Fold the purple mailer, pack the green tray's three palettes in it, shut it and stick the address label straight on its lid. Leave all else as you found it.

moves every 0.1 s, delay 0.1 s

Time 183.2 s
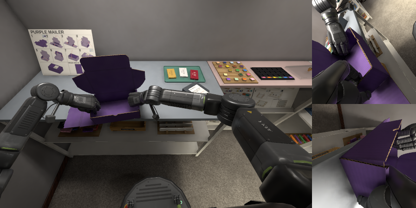C551 R474636369497571571403515480004t515537624i520556624m504555623r487554622l472556609e570583315 L419630346491597524402495482001t515463625i521447626m504447625r488449622l472447609e384598261 E495547

Lt503470487i499514494m501504497
Lt503469485i499516493
Lt503469485i498517492m501505498r500501500l500501500
hold
Lt504470486i502518492m500505498
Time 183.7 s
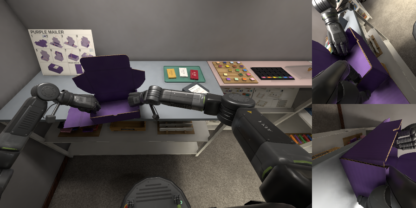C551 R474636369497571571403515480004t515537624i520556624m504555623r487554622l472556609e570583315 L419630346491597524402495482000t515461624i517448626m505449624r488453622l472451609e384598261 E495547

Lt504471486m500506497
hold
hold
hold
L501500499
hold
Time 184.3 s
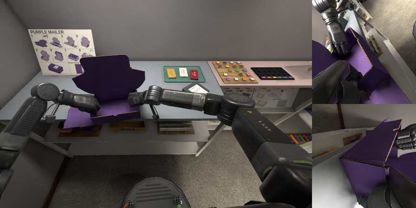C551 R474636369496571571403515480004t515537624i520556624m504555623r487554622l472556609e570583315 L419630346491597524402495482000t517460624i523448626m505448624r488453622l472451609e384598260 E495547

hold
hold
R506514502 L501501500
R506513502 L500503501t501472487
R506512502 L500505501
R506511502 L501505502
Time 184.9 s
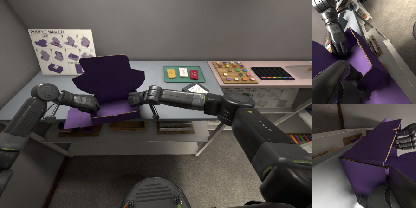C551 R474636369497571571403515480004t515537624i521556625m504555623r487554622l472556609e570583315 L419631345491597524402495482000t517460624i523448626m505448624r488453622l472451609e384598260 E495547

R506510502 L501505502
R506509502 L501505502
R506508502 L500506502
L500507501
R506508502
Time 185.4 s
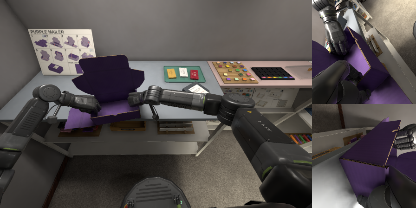C551 R475635369497570571403516481004t515537624i521557625m504556624r487555622l472556609e570583315 L419633346491597524402496482000t517460624i523448626m505448624r488453622l472451609e385599260 E495547

hold
R506510502 Lm500507496
R506512502r501495498
R506514502
R506516502
R506518502
R507520502
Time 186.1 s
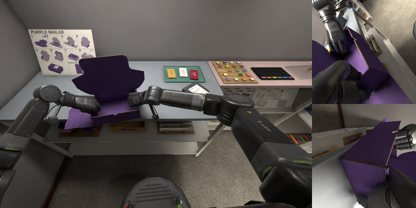C551 R474636369497570571403516481004t515537624i521556625m504555623r488553622l472556609e570583315 L419633346491597524402496482000t516460624i523448626m504448624r488453622l472451609e385599261 E495547

hold
R507520502
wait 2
Rt503523490i500490496m500498499r500498499
Rt503519493i500491497
R507521502506498501500t502517494i500493498m500499500
R507522502507498501500t502515495i499494498 Lm500508496
R507523502508499501500t502514495m500500501r500499500
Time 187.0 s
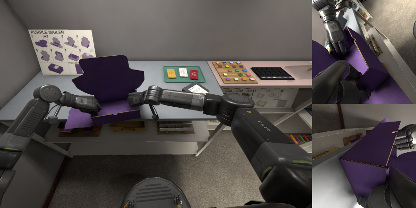C551 R474636369497571571403515480005t515536624i521556625m504555623r487553621l472556609e570583315 L419633346491597524402496482000t516460624i523448626m504448624r488453622l472451609e385599261 E495547

R507524502t502513495i500495498
Rt502513496i500496498
Rt502512496
Ri500496499
Rm500500499
Ri500496499
R507523502t502519493i499492497m500498499 Lt500486495i498510497m501504498
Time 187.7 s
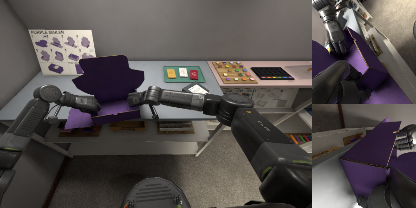C551 R474636369497570571403516480005t515535624i521556625m504556624r487553622l472556609e570583315 L419633347491597524402496482000t516460624i523448626m503449624r488453622l472451609e385599261 E495547

R508521502t503528488i499488495m500496498 L501503501t500499500i500501500m500501500
R507519502 L500502500t500501500i500499500m500499500r500499500l500499500
R507517502 L500501499500500500500t500501500i500498500m500498500r500498500l500498500
Ri499487495 L500499500t500499500i500500499m500499500r500499500l500499500
R507516501 L501498502500499500500t500499499i500498500m500499500r500499500l500499500
L500498505500498500500t500504499i501490500m500494500r500492500l499494500
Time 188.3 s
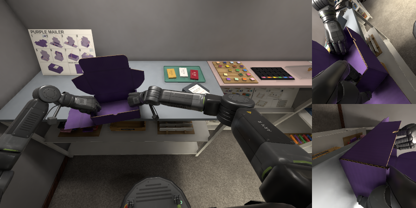C551 R474636369497570571403516481004t515537624i520556625m504555623r487553622l472556609e570583315 L418633346491597524402496482001t516464625i522448626m503447624r488452622l473450609e384599260 E495547

Rr501498499 L500499509499498501500t499507499i501485499m500492501r500490500l499486501
L500499509499498501500t499507499i499487498m500492501l500488500
Lt499502500i499495499m501496501r500492500l501493500
Li498502500m501498500l501497499
Lr500496500
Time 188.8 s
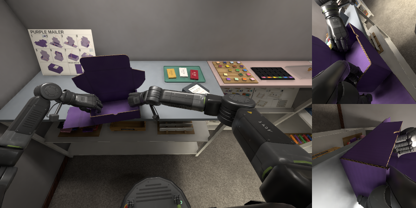C551 R474636369496570571403515480004t515537624i520556625m504555623r488553622l472556609e571583314 L418632348490597523402495479017t515470624i522436625m504439625r488439622l473437609e385598262 E495547

Lt500495500m500505500r500505500l500505500
Lt500495500i500505500m500505500r500505500l500504500
Lm500505500r500505500l500504500
Lt500496500i500505500m500505500r500505500l500505500
Lt500496500i500505500m500505500r500505500
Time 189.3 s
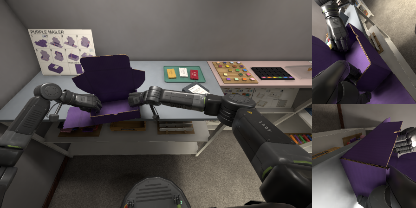C551 R474636369496570571403515480004t515537624i520556625m504555623r488553622l472556609e571583314 L418632348490597523402495479006t515464624i521442625m504444625r487444622l473441609e385598262 E495547

Lt500496500i500505500m500505500r500505500l500505500
Lt500496500i500505500l500504500
Lm500502500
Lt501490496i500506497m500502498r500504500l500504500
Lt502479491i499511495m500504497
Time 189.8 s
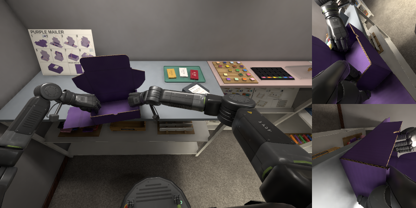C551 R475636369496570571403515480004t515537624i520556625m504555623r488553622l472556609e571583314 L418632348490597523402495479000t515461625i521446626m504449625r487449622l473447609e385598262 E495547

Lt503472486i499516492m501506496
Lt503475488
Li498518492l500501500
hold
Li494519492
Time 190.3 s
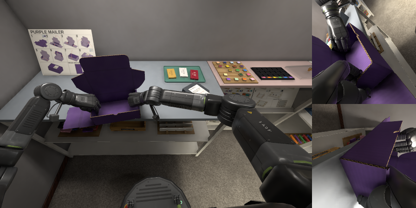C551 R474636368496570571403515480004t515537624i520557625m504556624r488554622l472556609e571583314 L418632348490597523402495479000t518457623i527445626m505454622r487452622l473450609e385598262 E495547

Rr500497498
hold
Rt502521492i500490496m500497499r500498499
Rt501507498i500496499m500499500r500499500 Li497521491m500502500r500501500
Rt500499500i500501500m500501500r500501501l500501500
Rt500499500i500501500r500502500l500502500
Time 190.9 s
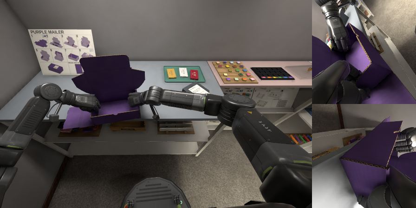C551 R474636369496570571403515480005t515536624i520557625m504556624r487554621l472556609e571583314 L418633348490597523402495479000t516457623i521444626m505455622r487453622l473451609e385599262 E495547

Rt500499500i500502500m500502500r500503500l500503500
Rt500499500i500502500m500503500r500503500l500503500
Rt500496500i500505500m500505501r500506500l500506500
Rt500495500r500508500l500507500
Rm500504501l500507500
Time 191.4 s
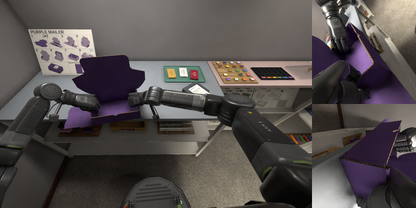C551 R474636369496570572403515480014t515532624i520561625m504560624r487559622l472561609e571584314 L418632348490597523402495479000t516457623i519445626m505455622r487453622l473451609e385598262 E495547

R507517502t500497500
hold
hold
hold
R508516503508499499500t500499500i501502500m500502500r500502500l500501500 L501501502
R508515503509499497500t500497500i501503500m500504500r500503500l500503500 L500502502
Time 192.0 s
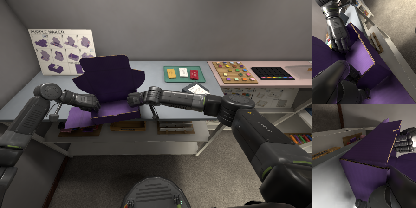C551 R474636369496569572403515480021t515528624i520564625m504563625r487564622l473567609e571584314 L418632348490597523402495479000t516457623i519445626m505455622r487453622l473451609e385599262 E495547

R508515503510499495500 L500503502t502478490i500521490m500502499
R508514504510499495500t500497500i500503500m500503500r500503500l500503500
R508514504510499495500t500497500i500503500m500502500l500502500 L501503502
R508514504509499495500t500496500i500504500m500503500r500504500l500503500
R508514503509499495500 L500504502
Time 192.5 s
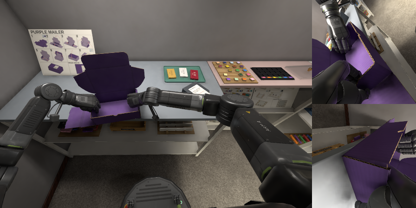C551 R475635369501565576405525480030t515523624i521568625m504568625r487569622l473571609e569583315 L418633349490597523402495479000t516457623i521445626m505455622r487453622l473451609e386599263 E495547

R508514504509500496500
R507514503508500497500
R507514503t500501500
Rt500504499i500499500r500495500l500496500
Rt501509499i500497500m500498500r500494500l500495500
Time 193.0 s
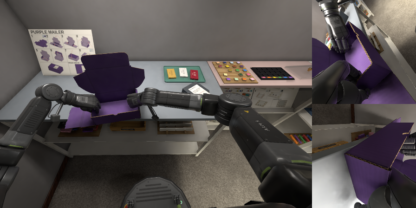C551 R476635370504562578407530481035t515521624i521570625m504570625r487571622l473572609e568583315 L418634349490597523402495479000t516457623i521445626m505455622r487453622l473451609e386599263 E495547

Rt501513498i500494499
R506512502t500499500i500501500m500501500r500504500l500504500 Lt500488496i499511496m500501500
R506506501t499495501 Lt500499500i500501500m500501500
R505498500504500500500t499492502i500505501 Lt500501500i500499500m500499500r500499500l500499500
R503487499500501501500t500495501 L501499501t500501500i500498500m500498500r500498500l500498500
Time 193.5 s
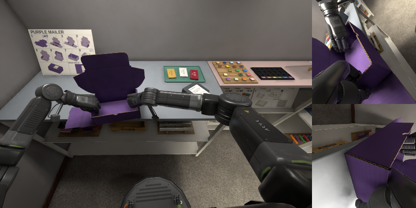C551 R476634369505562578407531481032t515523624i521570625m504570625r487571622l473573609e568583315 L418634349490597523402495479000t516459624i521444626m505456622r487453622l473451609e386599262 E495547

R501477496492503502500t500497500m500501500r500501500l500501500 Lt499499500i500501500m500499500r500499500l500499500
R499470493482505502500t500499500e496474509 Lt499500499i500501499m500499500r500499500l500499500
R498470490475507502500t500501500i500501500m500501500r500501500l500501500 L501495498t499505500i500497499m500494501r500495500l500495500
R498471490472508502500 L500492499501499499500t498512500i500487499m500484502r500482501l499485500
R499474491471509502500 L501484499502497498500t499505500i499496499m500490502r500490500l500493500
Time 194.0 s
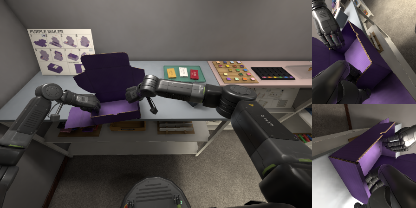C551 R476624366509580559405524482036t515521625i521572626m504572625r487572622l473574609e566573318 L418633349490597523402495479000t517461624i521442626m505452622r487450622l473447609e386598262 E495547

R499475492471509502500 L502476499503496497500t499508501i500495500m500488502r500490500l500493500
R495478493474512503500 L501470496503494496500i500501500m499494501r500496499l500495500
R487485493478516503500 L501471492500492494500t499510500i500494500m499489501r500491500l500491500
R481493495481521501500 L500473487497489493500t500505500i500498500m499495501r500495500
R477498497484525500500 L501474484496488493500t500509500i500493500m500491501r500492500l500491500
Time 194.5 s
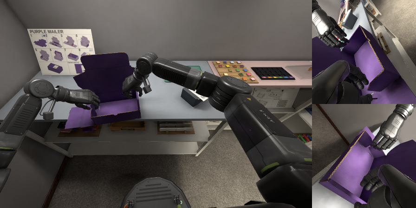C551 R472615361512598517401513494036t515521625i521572626m504572625r487573622l473574609e556569319 L418622347494597524405502469024t515473624i521433625m504435625r487433622l473433609e382596258 E495547

R477509497487525499500 L499478482496488493500t500503500i500498500m500497500r500497500l500496500
R477525497490522498500e470505496 L499486482498489492500t500508500i500493500m500492500r500493500l500492500
R480539496491518497500e469508495 L497494482501489491500t500503500i500498500m500497500r500498500l500497500
R483543496494514497500e471507494 L497499482503489490500t500508500i500493500m500492500r500493500l500493500
R489539497497509498500 L496500481503489490500t500503500i500497500m500497500r500497500l500498500
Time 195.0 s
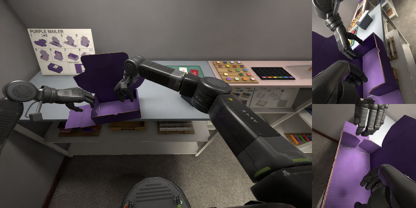C551 R462623358517598493405518525036t515521625i521572626m504572625r487573622l473574609e544570318 L418614339502598521413512453039t515481624i521427626m504426626r487426622l473424609e378595250 E495547

R495531498 L496500481503489490500t500508500i500492500m500493500r500492500l500493500
R500522499 L496501481503490490500t500503500i500497500m500498500r500497500l500497500
R502515499 L497501482503490490500t500507500i500493500m500493500r500493500l500495500
R503513499 L497501482503489491500t500503500i500497500m500497500r500497500
Ri500503501m500503501 L496502483503489490500t500506500i500493500m500493500r500493500l500493500
